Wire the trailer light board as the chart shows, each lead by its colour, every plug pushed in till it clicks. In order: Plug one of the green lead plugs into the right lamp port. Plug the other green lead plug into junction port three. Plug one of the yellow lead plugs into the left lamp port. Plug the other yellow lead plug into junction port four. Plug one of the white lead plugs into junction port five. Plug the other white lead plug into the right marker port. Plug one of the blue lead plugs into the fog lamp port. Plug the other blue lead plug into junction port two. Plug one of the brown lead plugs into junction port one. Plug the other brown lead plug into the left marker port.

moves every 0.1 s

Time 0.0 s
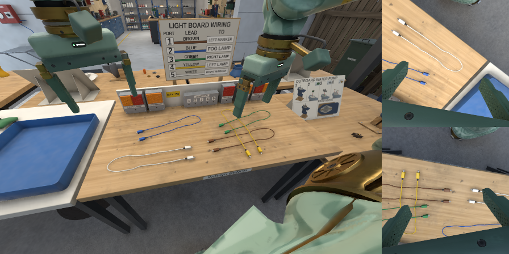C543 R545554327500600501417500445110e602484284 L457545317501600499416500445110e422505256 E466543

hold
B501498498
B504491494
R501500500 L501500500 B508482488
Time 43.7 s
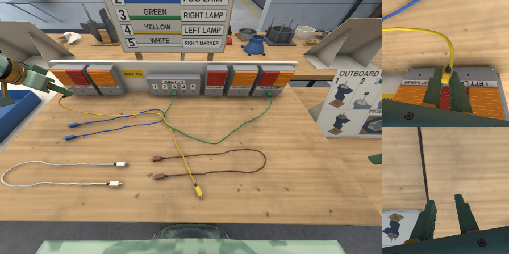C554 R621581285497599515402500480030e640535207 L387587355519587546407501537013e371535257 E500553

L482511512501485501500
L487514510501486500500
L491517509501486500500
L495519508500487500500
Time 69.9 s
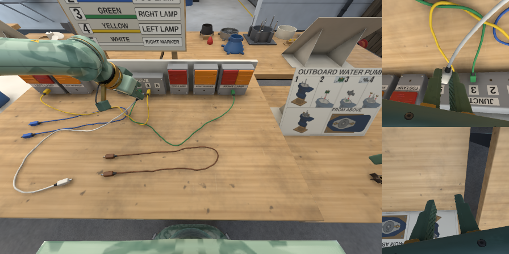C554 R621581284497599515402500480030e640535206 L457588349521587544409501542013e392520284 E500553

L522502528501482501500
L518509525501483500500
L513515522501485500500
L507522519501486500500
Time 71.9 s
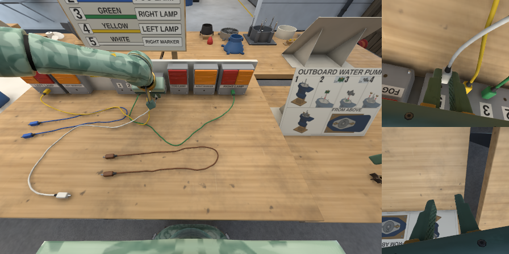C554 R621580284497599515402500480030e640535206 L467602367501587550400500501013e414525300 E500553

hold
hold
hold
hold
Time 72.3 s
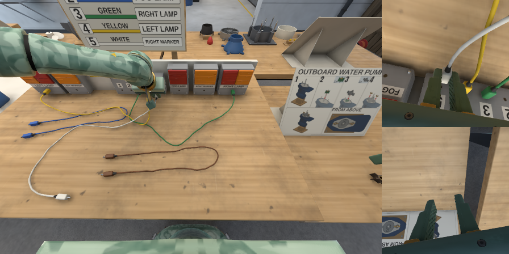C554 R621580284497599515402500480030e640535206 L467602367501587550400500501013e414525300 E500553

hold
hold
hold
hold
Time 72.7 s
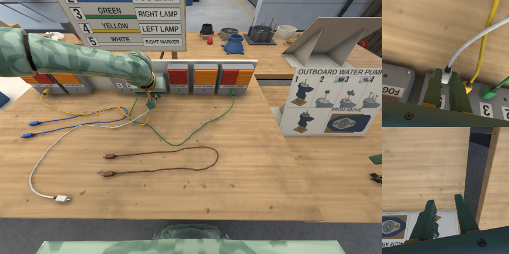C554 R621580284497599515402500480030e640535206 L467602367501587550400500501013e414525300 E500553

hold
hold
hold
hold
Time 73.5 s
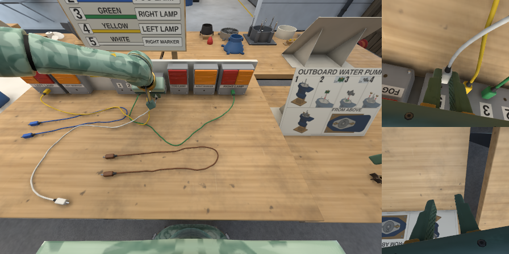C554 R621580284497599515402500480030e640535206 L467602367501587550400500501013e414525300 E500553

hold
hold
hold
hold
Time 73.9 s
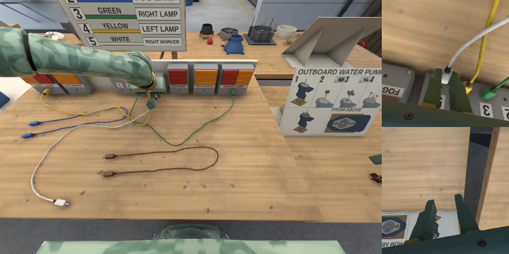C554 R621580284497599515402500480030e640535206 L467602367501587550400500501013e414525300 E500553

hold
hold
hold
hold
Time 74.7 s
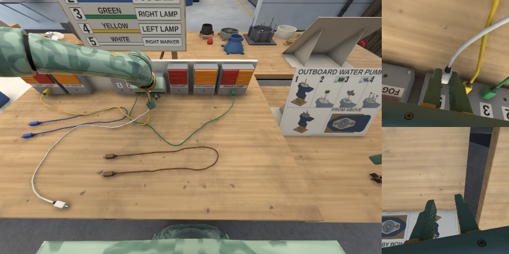C554 R621580284497599515402500480030e640535206 L467602367501587550400500501013e414525300 E500553

hold
L500499502
L500499505499500500500
L500499507
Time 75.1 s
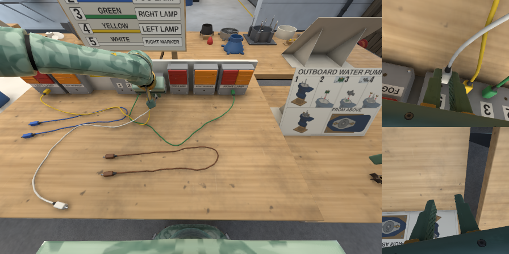C554 R621580284497599515402500480030e640535206 L467602368500587549400500501013e414525300 E500553

L500499508
L500499507
L500500507
L501500506
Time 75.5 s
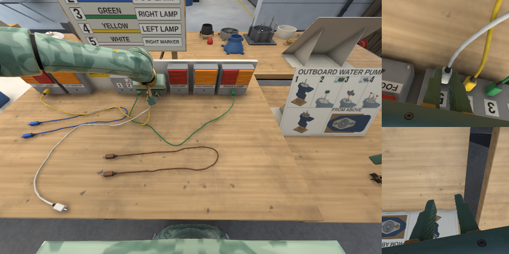C554 R621580284497599515402500480030e640535206 L468602371501587549400500501013e416526301 E500553

L499499506500500501500
L499499507
L499500508
L499500510
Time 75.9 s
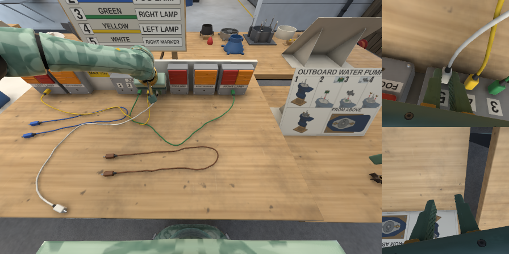C553 R621580284497599515402500480030e640535207 L468602373500588548400500501013e417527302 E500553

L499500512502500500500
hold
hold
L499500503e500496499
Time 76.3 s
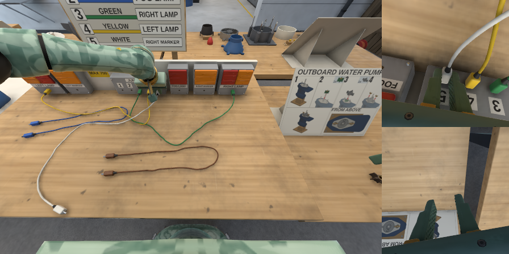C553 R621580284497599515402500480030e640535207 L468602374500588548400500501013e418527302 E500553

L499500499
hold
hold
hold
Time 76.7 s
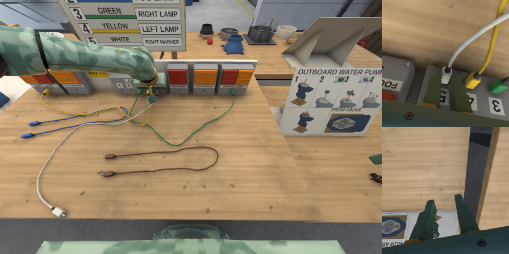C554 R621581284497599515402500480030e640535207 L468602373500587549400500501013e418526301 E500553

L500499499
hold
hold
L500499499500500500517
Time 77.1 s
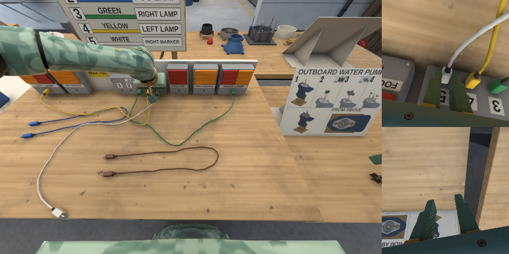C554 R621581284497599515402500480030e640535206 L468602373500587549400500501013e417526301 E500553

hold
hold
L499494496
L499486491
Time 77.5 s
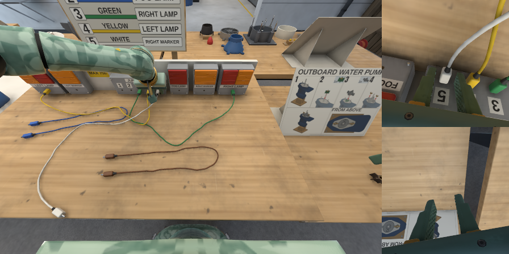C554 R621581284497599515402500480030e640535206 L468601373500587549400500501030e417525301 E500553

L500476482
L501469472
L500471464
L500479459
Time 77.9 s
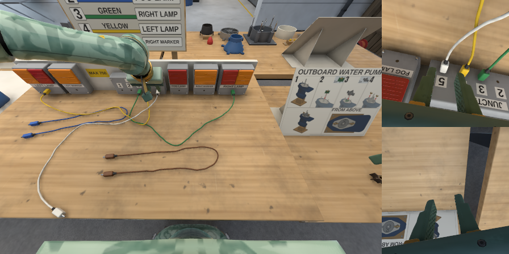C554 R621581284497599515402500480030e640535207 L468590362500587549400500501030e411517296 E500553

L500488462
L500494471e493487491
L500498483e498491495
L499499493
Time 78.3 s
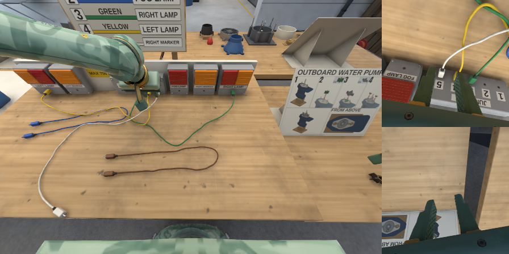C554 R621581285497599515402500480030e640535207 L468587351500587549400500501030e408512292 E500553

hold
hold
hold
hold
hold
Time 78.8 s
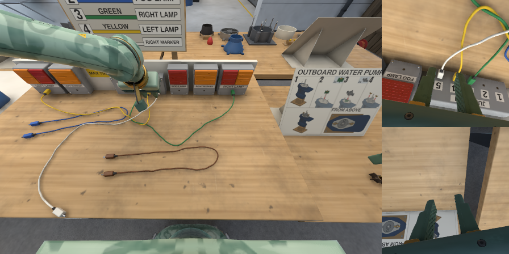C554 R621581284497599515402500480030e640535207 L467587350500587549400500501030e407511292 E500553

L501500499
L501499499
hold
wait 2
L499500499
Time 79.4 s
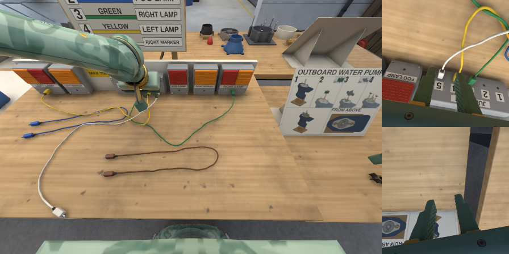C554 R621581284497599515402500480030e640535207 L468587350500587549400500501030e408511292 E500553

L497501497499501500500
L494503494497503501500e490506497
L490505490495506502500e486511496
L486507486492509502500e481513493
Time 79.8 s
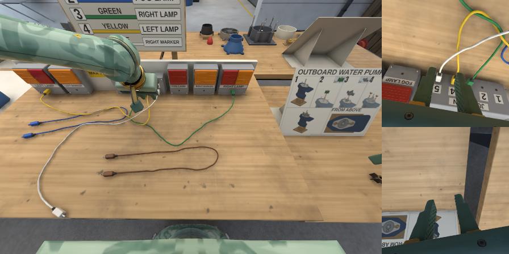C554 R621581284497599515402500480030e640535207 L465588348501589546400498505030e404513291 E500553

L483508482491511502500e477517490
L479508478490514502500e472519486
L476510474488516501500e469521482
L473510469488519500500e467524477
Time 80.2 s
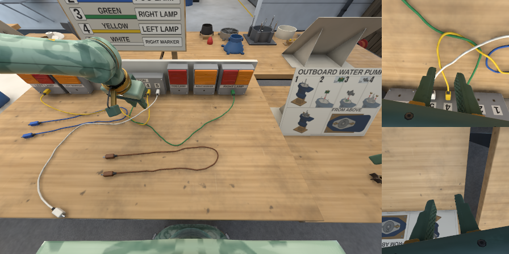C554 R621580284497599515402500480030e640535207 L457591339507595531403498525030e393521285 E500553

L470509466488522499500e465525471
L468507462489525498500e465526465
L467505459490528496500e467526460
L466503455491529494500e469525455
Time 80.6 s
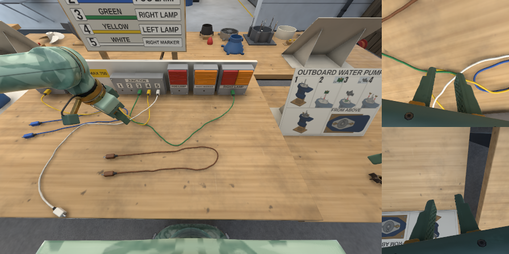C554 R621581285497599515402500480030e640535207 L444595324517598513418507557030e378532271 E500553

L465501452493530493500e472521450
L466499451496531491500e476517445
L467495450499532490500e481512442
L469493449501531490500
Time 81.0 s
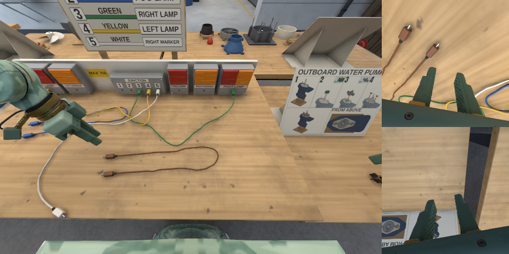C554 R621581284497599515402500480030e640535206 L431594306530595498447518583030e368539248 E500553

L471491449502530491500
L474489450504529491500
Re500500499 L477488452505528491500e500495447
L481487455506526491500e504490453
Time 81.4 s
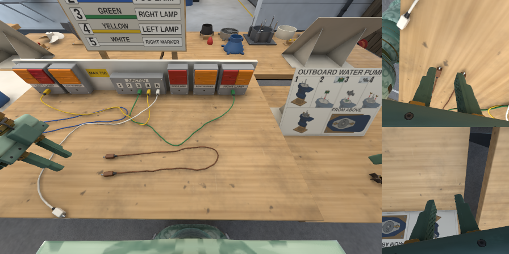C554 R621581284497599515402500480030e640535207 L418589283541590488494516599030e366539224 E500553

L484487459506524493500e506488457
L487487463506521494500e508489462
L490488468505518495500e508490467
L493489474505516495500e508489474
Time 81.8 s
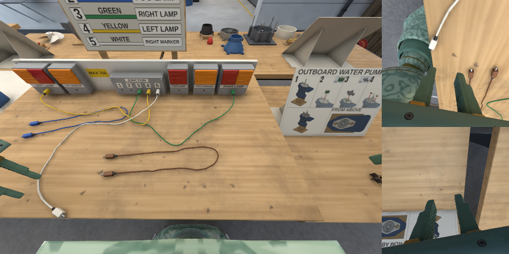C554 R621581284497599515402500480030e640535207 L413584268545588483525506597030e369535207 E500553

L495491479504513496500e507491480
L497493485502509498500e505493487
L498496491501505499500e503496492
Le501498497
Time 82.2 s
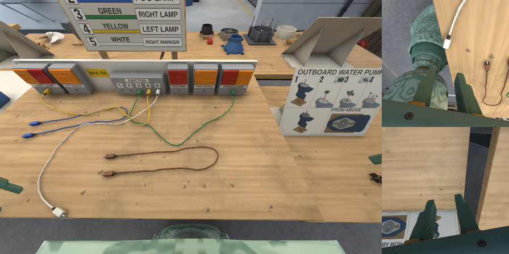C554 R621581284497599515402500480030e640535207 L411581262545587481538500593030e371532201 E500553

hold
hold
hold
hold
L500509499
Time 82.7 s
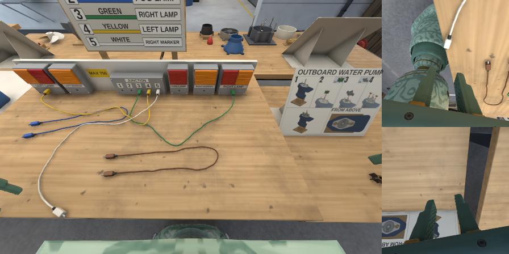C554 R621581285497599515402500480030e640535207 L411581261546587481539500592030e371532201 E500553

L500519500
L500528500
L500532500
L500528500
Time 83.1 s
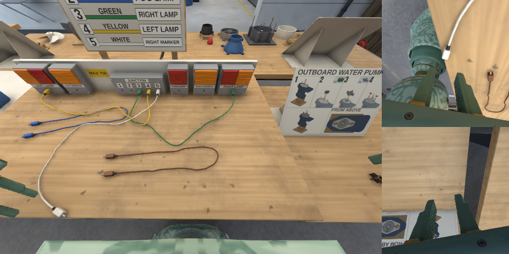C554 R621581284497599515402500480030e640535207 L411590261546587480539500592030e371534202 E500553

L500520500
L500510500
L500503499500500500500
hold
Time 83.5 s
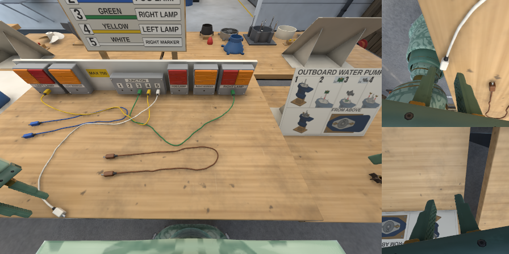C554 R621581284497599515402500480030e640535207 L411598261546587480539500592030e370534203 E500553

hold
L505506497501501500493
L510513495501501500489e500505499
L513517494500501500500e499507501
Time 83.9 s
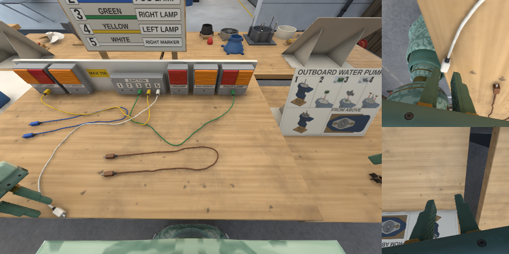C554 R621581285497599515402500480030e640535207 L414601260546587480540500592019e370535202 E500553

L512518494
L510516495
L507513496
L504507498
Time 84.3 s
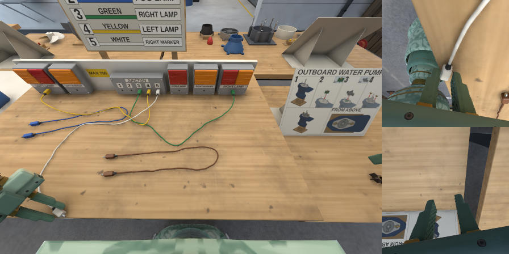C554 R621581284497599515402500480030e640535207 L418608258546587480540500592019e370537204 E500553

hold
hold
L500500500501500500481
hold
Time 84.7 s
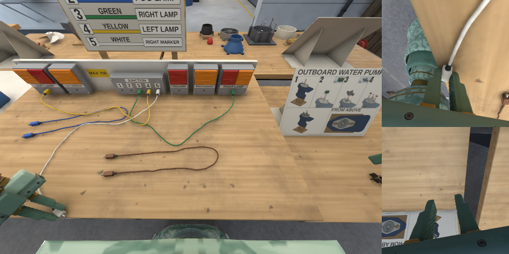C554 R621581284497599515402500480030e640535207 L418608258546587481540499592013e370537204 E500553

L500500499500500500500
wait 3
L500500500
hold
L500501501
hold
hold
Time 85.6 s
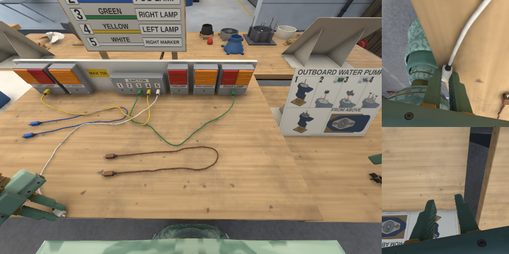C554 R621581285497599515402500480030e640535207 L418608258546587480540500592013e370537204 E500553

L491499504
L484496508
L486484513500496500500
L495472517500491500500
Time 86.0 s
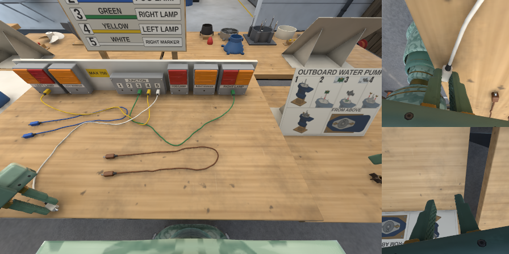C554 R621581284497599515402500480030e640535207 L413603262546587482537500593013e370536204 E500553

L510467523500487500500e498500505
L524469530500484500500e495503516
L533478538500483500500e491505529
L536488542500483499500
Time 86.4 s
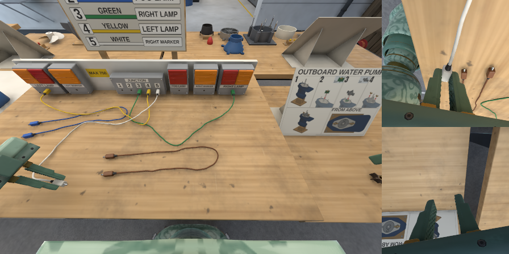C554 R621581284497599515402500480030e640535207 L423593275548587492515500599013e368537211 E500553

L538494543500484499500
L538497544501484499500
L538497544501484500500
L538497544501484500500
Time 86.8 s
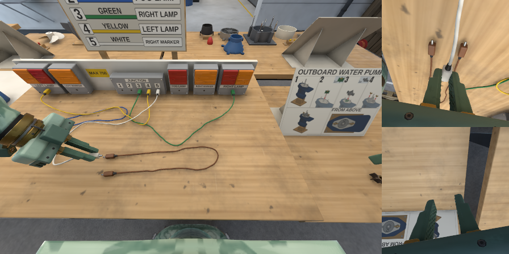C554 R621581284497599515402500480030e640535207 L438591293549587503493501600013e366540232 E500553

L538497543501484499500
L539497544501483499500
L539497543501483500500
L539496542501483500500e521502554
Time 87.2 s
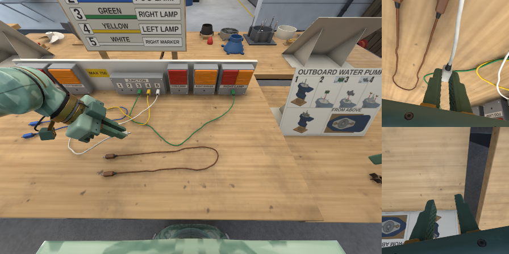C554 R621581284497599515402500480030e640535207 L454591311547587514470501595013e370543255 E500553

L540496542501483500500e523499552
L540497541501483500500
L540497540501482500500
L541496539501481499500
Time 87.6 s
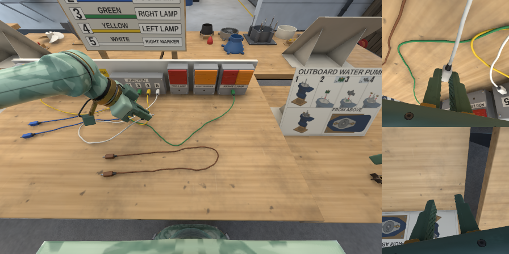C554 R621580284497599515402500480030e640535206 L471589328542587525447501585013e382542277 E500553

L542496537501481499500
L543496536502481500500
L543496533502481500500
L542497531501480500500
